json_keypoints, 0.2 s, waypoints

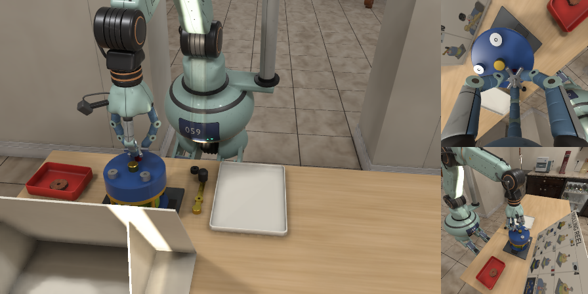R 531 3 169, 0 -1 -100, -97 -23 0, 25, tips 0 -20 146, 18 10 147, -17 11 147. Base. Camera 1197 334 661, -80 -18 -57, -22 98 0
{"arm": {"points": [531.1, 3.2, 288.8, 552.8, 7.7, 168.8, 509.3, -2.6, 168.8], "thumb": [0.0, -20.2, 146.5], "index": [17.8, 10.4, 147.1], "middle": [-17.3, 10.7, 146.9]}, "base": [0.0, 0.0, 0.000]}

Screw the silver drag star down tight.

{"arm": {"points": [531.0, 3.1, 296.8, 555.0, 12.1, 176.8, 507.2, -7.0, 176.8], "thumb": [0.0, -24.2, 146.5], "index": [21.8, 12.4, 147.1], "middle": [-21.3, 12.7, 147.0]}}
